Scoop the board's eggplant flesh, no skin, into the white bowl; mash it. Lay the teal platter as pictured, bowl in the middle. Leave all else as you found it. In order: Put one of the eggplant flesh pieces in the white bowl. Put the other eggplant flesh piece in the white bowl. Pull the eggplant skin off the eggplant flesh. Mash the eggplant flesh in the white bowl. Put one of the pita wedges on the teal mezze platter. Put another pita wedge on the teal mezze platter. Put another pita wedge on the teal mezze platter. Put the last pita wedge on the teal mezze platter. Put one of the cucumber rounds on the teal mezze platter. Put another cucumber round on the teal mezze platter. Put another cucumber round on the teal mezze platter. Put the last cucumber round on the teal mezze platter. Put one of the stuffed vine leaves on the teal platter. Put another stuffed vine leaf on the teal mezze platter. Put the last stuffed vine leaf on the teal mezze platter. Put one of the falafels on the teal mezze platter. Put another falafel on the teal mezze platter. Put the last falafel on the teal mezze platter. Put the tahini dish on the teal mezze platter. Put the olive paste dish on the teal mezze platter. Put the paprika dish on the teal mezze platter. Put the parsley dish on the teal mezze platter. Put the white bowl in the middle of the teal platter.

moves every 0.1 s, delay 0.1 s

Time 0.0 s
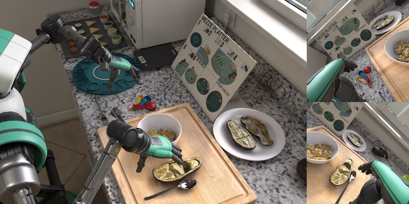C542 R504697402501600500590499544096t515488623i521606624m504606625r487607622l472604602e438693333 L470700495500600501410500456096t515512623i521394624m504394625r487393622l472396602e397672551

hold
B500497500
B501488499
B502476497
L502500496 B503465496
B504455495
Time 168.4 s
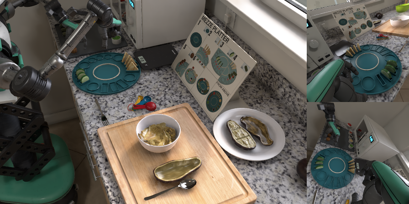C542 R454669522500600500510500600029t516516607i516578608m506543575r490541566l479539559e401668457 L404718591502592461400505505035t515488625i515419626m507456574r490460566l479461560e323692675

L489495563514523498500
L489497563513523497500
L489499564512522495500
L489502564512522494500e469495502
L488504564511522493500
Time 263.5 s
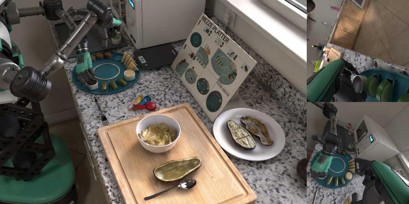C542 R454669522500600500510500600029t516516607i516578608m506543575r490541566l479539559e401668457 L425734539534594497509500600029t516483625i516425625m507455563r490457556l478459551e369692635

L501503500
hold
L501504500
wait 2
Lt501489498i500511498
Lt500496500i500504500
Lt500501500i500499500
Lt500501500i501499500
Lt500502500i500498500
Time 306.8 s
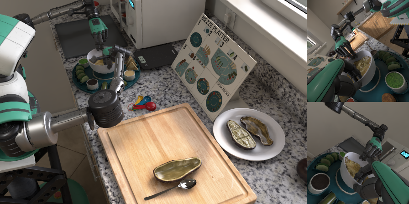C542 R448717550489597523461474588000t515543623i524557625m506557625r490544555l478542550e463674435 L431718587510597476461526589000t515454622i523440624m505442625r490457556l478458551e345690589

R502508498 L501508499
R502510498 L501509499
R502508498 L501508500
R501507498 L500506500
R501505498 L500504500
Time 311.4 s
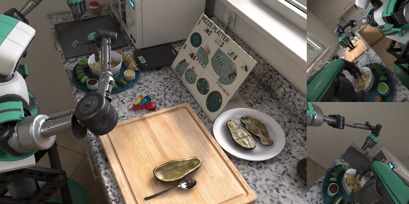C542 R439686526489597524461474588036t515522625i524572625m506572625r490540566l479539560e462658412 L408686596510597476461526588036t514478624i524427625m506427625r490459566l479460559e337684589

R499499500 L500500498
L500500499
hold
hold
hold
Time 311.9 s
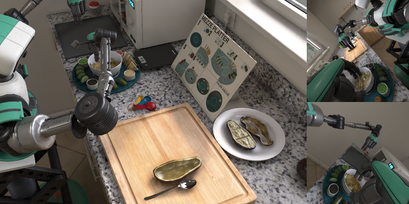C542 R439686526489597524461474588036t515522625i524572625m506572625r490540566l479539560e462658412 L408686595510597476461526588036t514478624i524427625m506427625r490459566l479460559e337684589

hold
hold
hold
hold
hold
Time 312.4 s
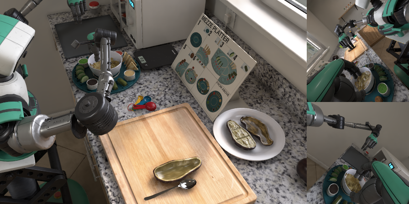C542 R439686526489597524461474588036t515522625i524572625m506572625r490540566l479539560e462658412 L408686595510597477461526588036t514478624i524427625m506427625r490459566l479460559e337684589

hold
hold
hold
hold
hold
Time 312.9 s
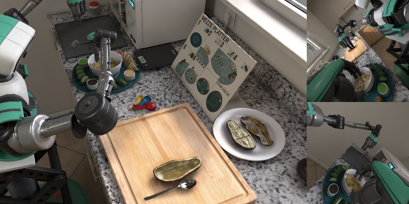C542 R439686526489597524461474588036t515522625i524572625m506572625r490540566l479539560e462658412 L408686595510597477461526588036t514478624i524427625m506427625r490459566l479460559e337684589

done
